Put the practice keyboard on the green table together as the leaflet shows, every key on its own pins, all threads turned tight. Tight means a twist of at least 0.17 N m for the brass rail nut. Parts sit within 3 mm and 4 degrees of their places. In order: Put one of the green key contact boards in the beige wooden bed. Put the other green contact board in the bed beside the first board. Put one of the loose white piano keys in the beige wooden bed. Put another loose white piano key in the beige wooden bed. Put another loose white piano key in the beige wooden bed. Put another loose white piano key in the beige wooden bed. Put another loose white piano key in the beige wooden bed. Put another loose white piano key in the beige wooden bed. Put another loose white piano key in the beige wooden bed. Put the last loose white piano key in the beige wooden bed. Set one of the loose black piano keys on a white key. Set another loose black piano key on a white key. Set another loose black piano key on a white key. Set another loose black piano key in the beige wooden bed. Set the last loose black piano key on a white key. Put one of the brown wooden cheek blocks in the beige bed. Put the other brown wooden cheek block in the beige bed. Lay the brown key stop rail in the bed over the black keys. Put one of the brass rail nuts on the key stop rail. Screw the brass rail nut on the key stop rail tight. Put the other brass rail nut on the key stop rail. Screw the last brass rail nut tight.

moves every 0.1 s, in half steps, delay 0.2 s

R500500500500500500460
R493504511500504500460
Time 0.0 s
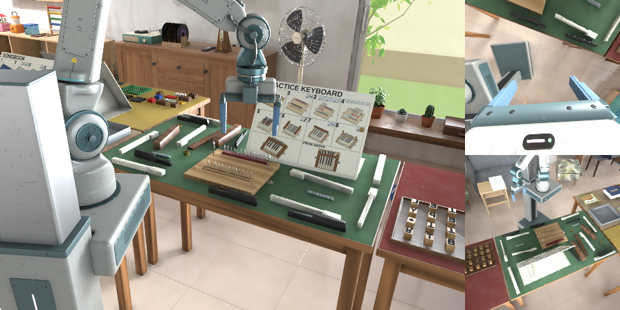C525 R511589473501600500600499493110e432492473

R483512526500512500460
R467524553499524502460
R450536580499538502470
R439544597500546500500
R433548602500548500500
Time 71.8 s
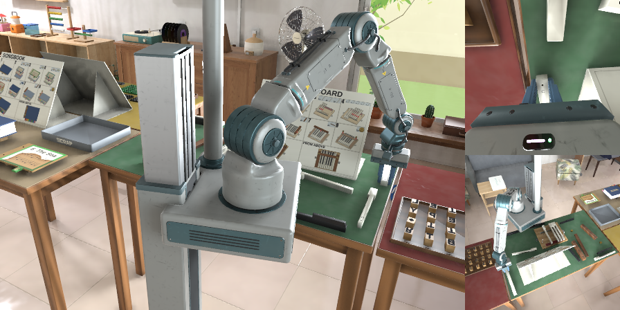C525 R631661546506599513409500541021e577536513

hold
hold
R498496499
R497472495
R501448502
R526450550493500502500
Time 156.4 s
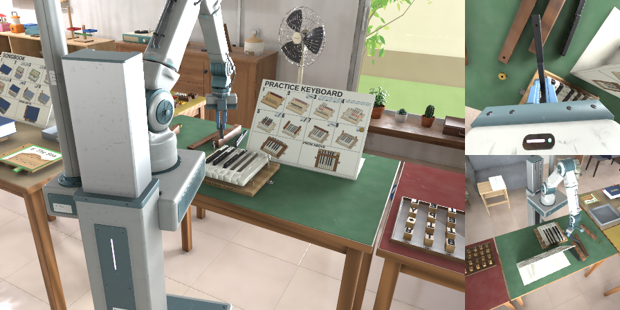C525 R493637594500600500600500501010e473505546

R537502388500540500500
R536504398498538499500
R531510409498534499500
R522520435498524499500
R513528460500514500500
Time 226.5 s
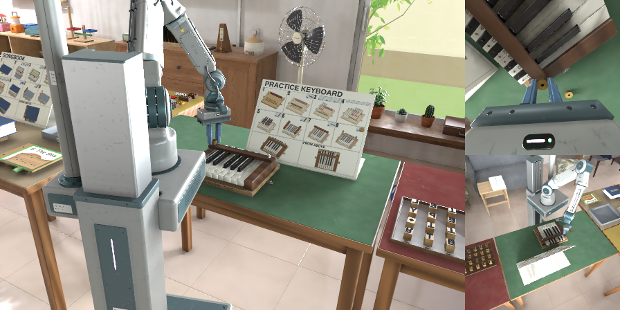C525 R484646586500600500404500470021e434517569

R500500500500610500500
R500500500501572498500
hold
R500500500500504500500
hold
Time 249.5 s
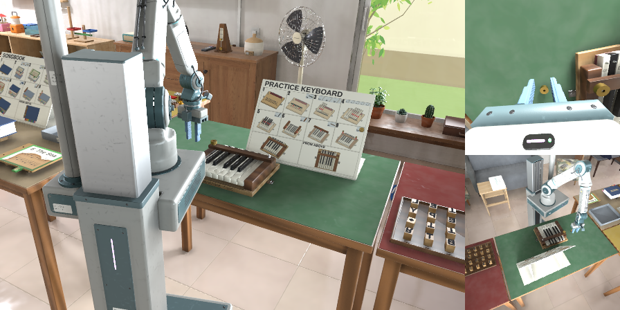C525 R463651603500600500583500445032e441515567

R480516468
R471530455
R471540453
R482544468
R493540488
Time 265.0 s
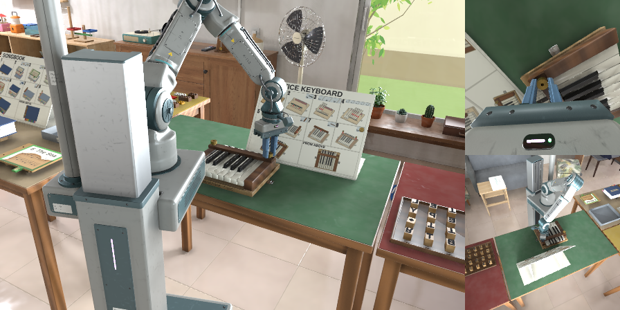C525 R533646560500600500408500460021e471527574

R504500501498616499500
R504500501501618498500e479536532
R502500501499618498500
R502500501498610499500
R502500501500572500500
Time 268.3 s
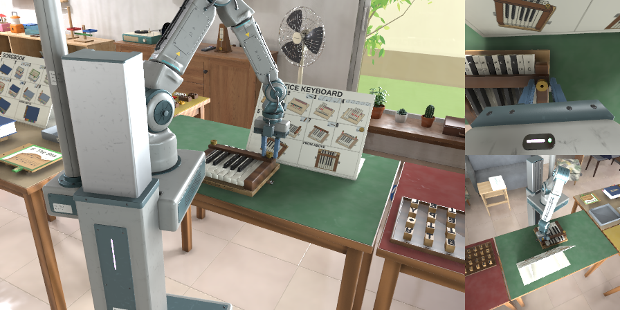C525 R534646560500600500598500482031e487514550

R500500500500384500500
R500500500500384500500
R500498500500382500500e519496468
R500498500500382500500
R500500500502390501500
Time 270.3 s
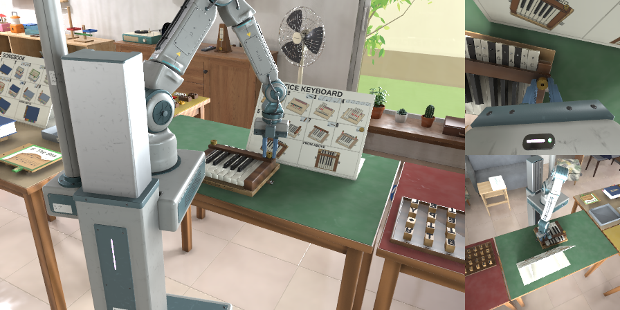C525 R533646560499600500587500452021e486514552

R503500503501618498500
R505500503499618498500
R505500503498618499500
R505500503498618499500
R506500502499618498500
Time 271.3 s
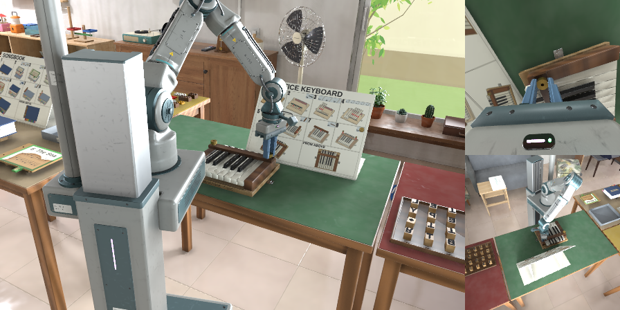C525 R533646560500600500419500441021e472526572

R502500499498618499500e477536537
R502500499498618499500
R502500499498618499500
R501500498498618499500e480536530
R501500498498610499500
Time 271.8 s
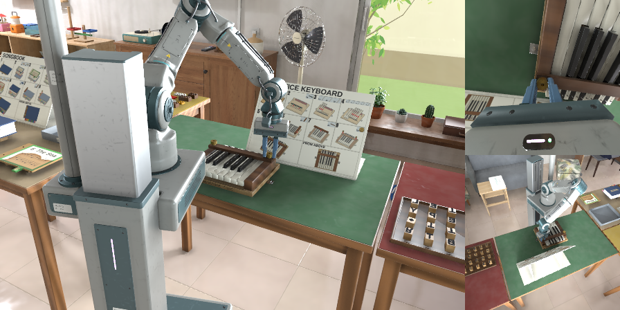C525 R534646560500600500414500551021e467534580

R501500498498570499500
R500500500498528499500
hold
hold
R500500500500452500510e504490493
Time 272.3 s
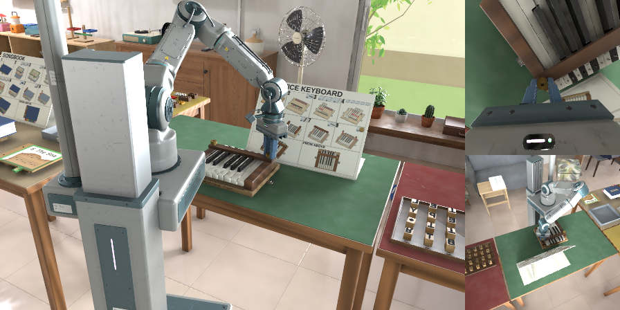C525 R534646560500600500443500582021e465538583

R500500500500406500500
R501500498500384500500
R501500498500382500500e515468475
R500498500500382500500
R500498500500382500500
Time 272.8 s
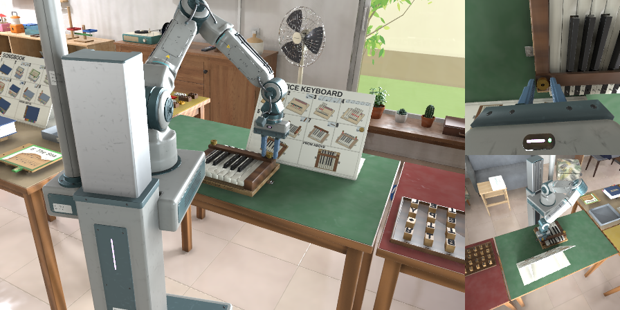C525 R534646560500600500402500522031e468532579

R500500500500382500500
R500500500500382500500e521472468
R500500500500382500500
R500500500500384500500
R501500498500384500500
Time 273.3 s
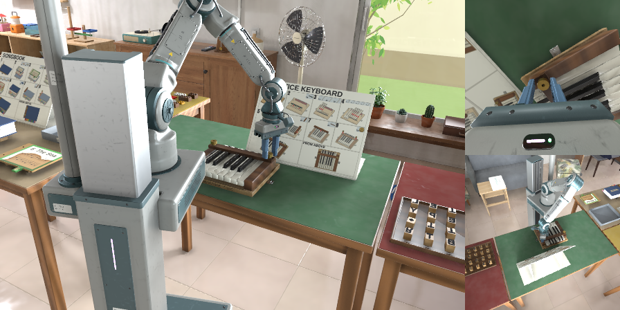C525 R534646560500600500442500419031e473524571

R500500500499382502500e523476463
R500498500499382502500
R500498500502382501500
R500500500502384501500e524480463
R500500500500384500500
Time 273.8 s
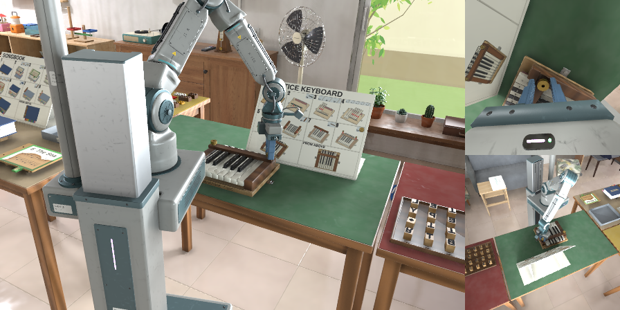C525 R534646560500600500532500405031e480518560

R499500502500382500500
R501500498500382500500
R501500498500384500500
R500500500500384500500
R500500500500382500500
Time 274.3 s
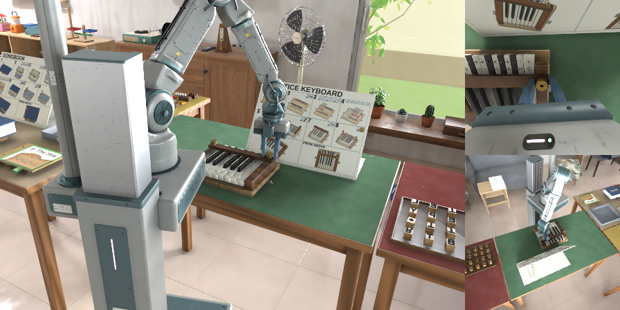C525 R534646560500600500598500481031e487514550

R500498500499382502500e519494468
R500500500499384502500
R500500500500384500500
R500500500502384501500
R500500500502390501500
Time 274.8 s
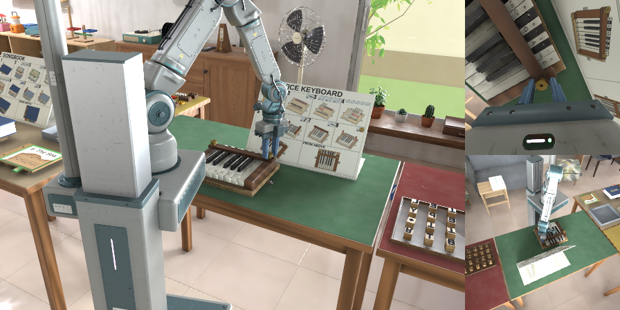C525 R534646560500600500556500583031e493512541

R500500500500430500500
R498500499500474500500
hold
R500500500
hold
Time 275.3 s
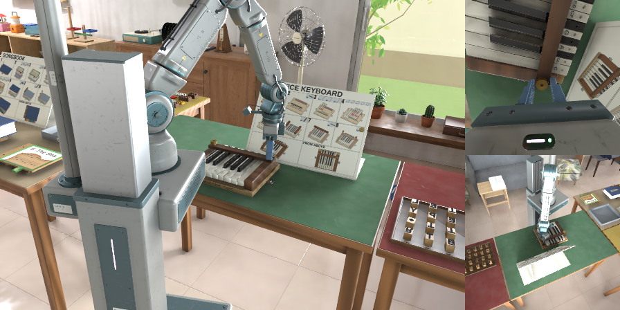C525 R534646560500600500517500599031e496512536

R500500500500500500500
R500500500500524500469
R500500500500570500500e484500527
R501500502500604500500
R501500502500616500500
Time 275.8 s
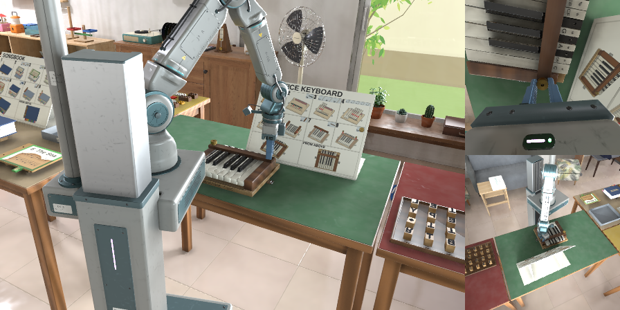C525 R534646560500600500538500592021e495512538

R501500502498618499500
R501500502498620499500
R501500502498620499500e474508543
R501500502501618498500
R501500502501618498500
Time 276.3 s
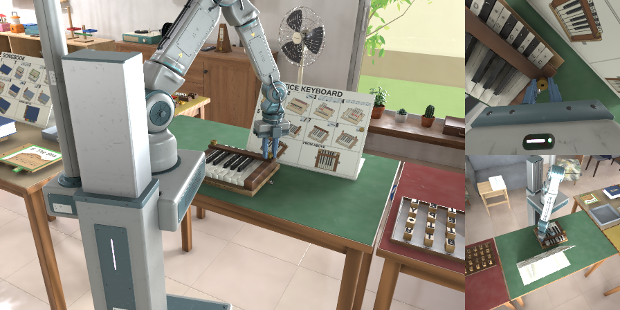C525 R534646560499600500599501512021e489513548

R503500503501618498500
R503500503498618499500e471516546
R503500503498618499500
R503500503499618498500
R503500503501618498500
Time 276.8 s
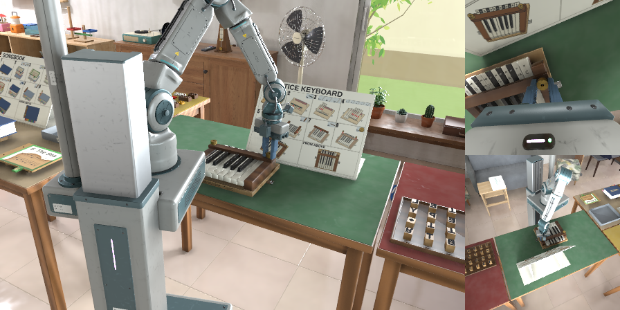C525 R533646560499600500560500420021e482517558

R504500501501618498500e472524544
R504500501499618498500
R504500501498618499500
R504500501498620499500
R504500501498620499500
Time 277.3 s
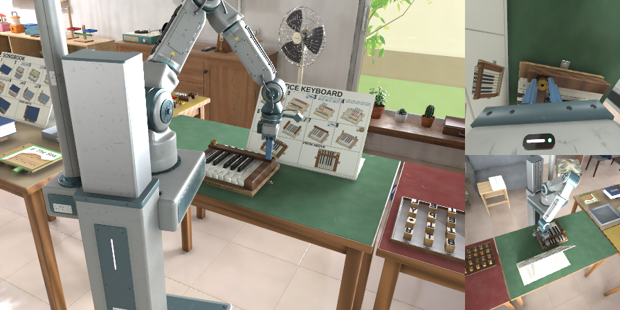C525 R533646560499600500451500413021e475523568

R504500501499618498500
R504500501499618498500e476534537
R502500499500618500500
R502500499500618500500e478536535
R502500499498618499500
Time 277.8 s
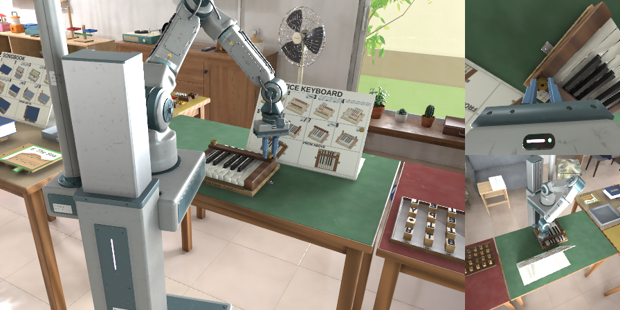C525 R533647560500600500400500501021e469530577

R502498499498620499500
R502498501498618499500
R500498500498592499500
R500498500498548499500
hold
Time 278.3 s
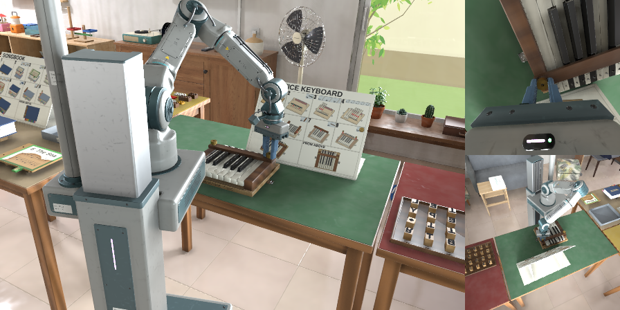C525 R534647560500600500441500581021e465538583

hold
hold
R500498500500452500510e503492495
R500500500500406500500
R500500500500384500500
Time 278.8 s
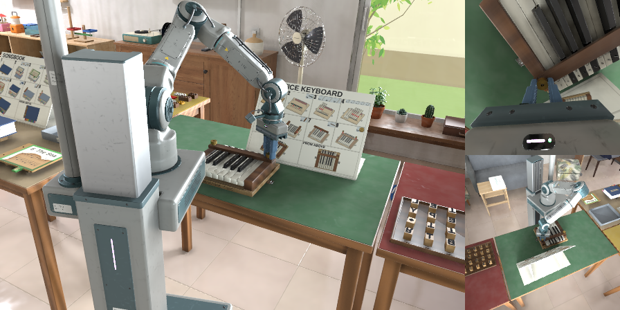C525 R534647560500600500434500575031e465538583

R501500498500382500500e517470474
R501498498500382500500
R500500500500382500500
R500500500502382501500e520470470
R500500500502382501500
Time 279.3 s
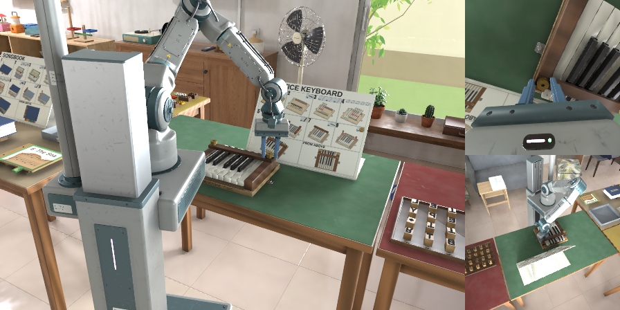C525 R534647560500600500405500469031e470530576

R500500500500384500500
R500500500500384500500
R500500500500382500500
R500498500500382500500
R500498500500382500500
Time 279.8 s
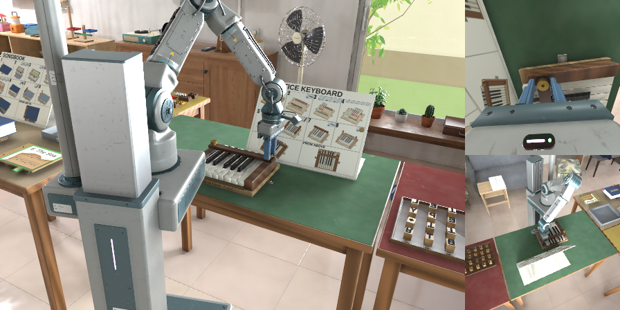C525 R534647560500600500480500402031e476522567

R500500500500384500500e522480465
R500500500500384500500
R500500500499382502500
R501500498499382502500
R502500499500384500500
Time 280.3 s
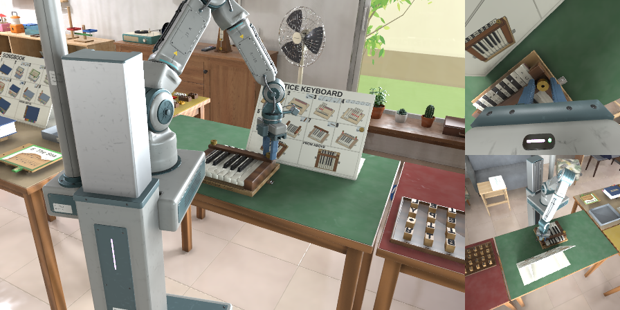C525 R534647560500600500576500435031e482516557

R498500499502384501500e522488465
R500498500502382501500
R500500500500382500500
R500500500500384500500
R499500502500384500500
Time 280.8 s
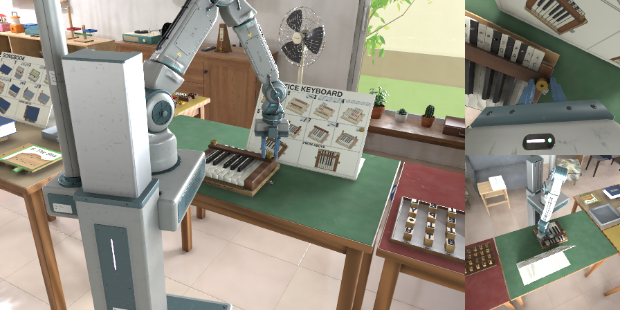C525 R534647560500600500597500524031e489513547

R500500500500384500500
R500500500500382500500
R500500500501390502500
R500498500502430501500
R501500498500474500500
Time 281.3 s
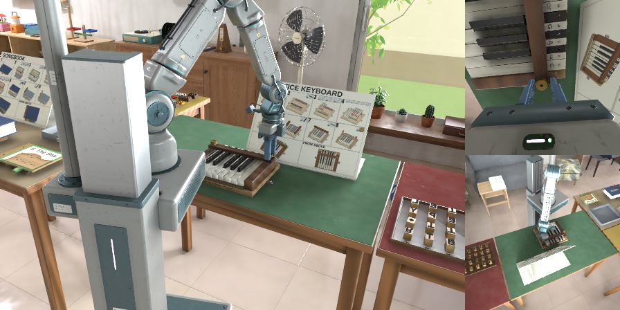C525 R534647560500600500529500596031e495512538

R498500499
hold
R500500500500508500469e494500509
R500500500500548500500e487500519
R499500502500592500500
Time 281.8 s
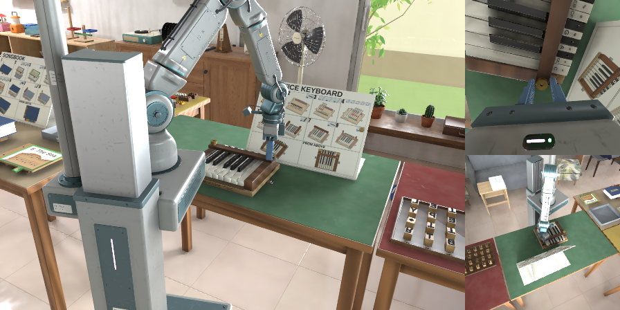C525 R534647560500600500519500598022e495512537

R499500502500614500500
R499500502500618500500
R501500502498620499500
R501500504498620499500e473508547
R501500504499620498500
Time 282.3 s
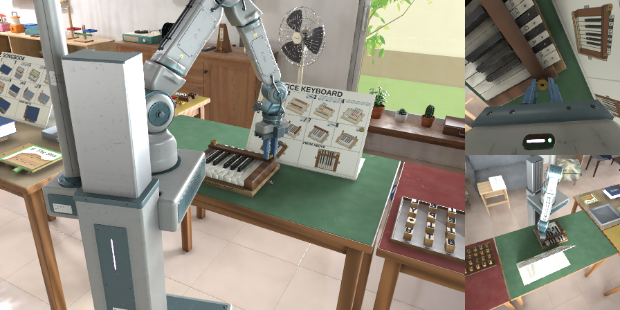C525 R534647560500600500590500543021e491513545

R503500505501620498500
R503500505501620498500
R503500503501620498500e474516543
R503500503501620498500
R505500503499620498500
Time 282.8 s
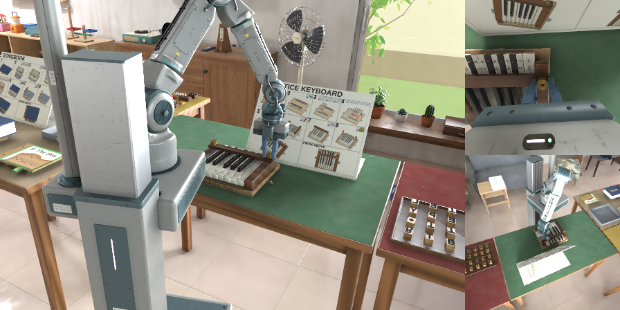C525 R533647560499600500575500433021e484516555

R505500503498620499500
R505500503499620498500
R506500502499620498500e472526544
R506500502499616498500
R506500502501596498500
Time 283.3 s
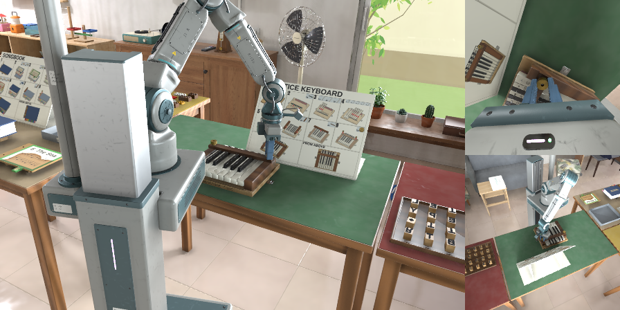C525 R533647560499600500489500401021e477521566

R504500501499574498500
R504500499499562498500
R504500499501560498500e486520523
R504500499500560500500
R504500499498558499500
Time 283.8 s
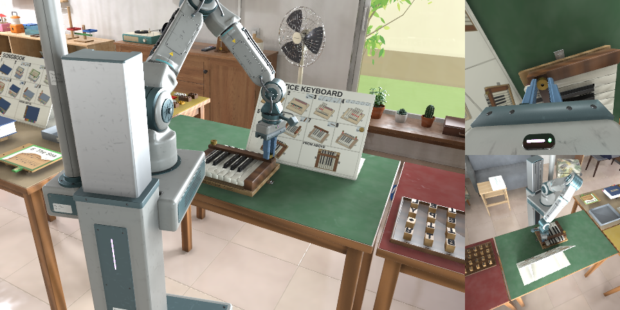C525 R533647560500600500429500430021e473526572

R500500500500496500500
hold
hold
hold
hold
